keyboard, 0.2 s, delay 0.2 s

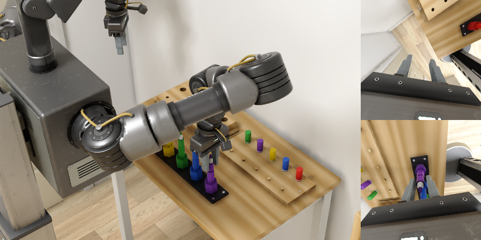R 30 1202 1257, 0 100 0, -73 0 -68, 28. L -248 1085 1720, 1 100 0, -11 0 -99, 45. Base. Camera 1316, -3 64 77, 100 5 0

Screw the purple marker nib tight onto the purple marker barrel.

R> q4 x17
